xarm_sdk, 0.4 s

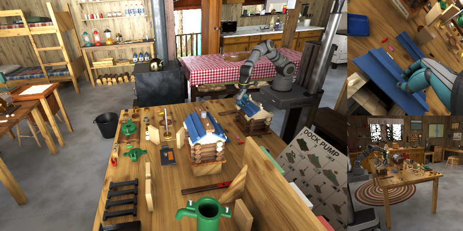R 460 255 979, -57 0 -82, 82 4 -57, 9, tips 13 27 104, 17 49 105, 4 49 105. Base. Camera 1007 1288 1545, -7 -87 -49, -99 12 -6
arm.set_servo_cartesian([460.1, 255.0, 978.9, -145.3, -1.4, 92.0])
arm.set_gripper_position(93)
arm.move_thumb(13.4, 27.3, 104.2)
arm.move_index(17.5, 48.7, 105.1)
arm.move_middle(3.7, 48.7, 105.3)
base.move(0.0, 0.0, 0.0)

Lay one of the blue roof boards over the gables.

arm.set_servo_cartesian([456.1, 254.6, 969.3, -145.3, -1.4, 92.0])
arm.set_gripper_position(0)
arm.move_thumb(14.9, 44.0, 98.6)
arm.move_index(16.9, 37.9, 101.0)
arm.move_middle(4.0, 42.5, 102.6)
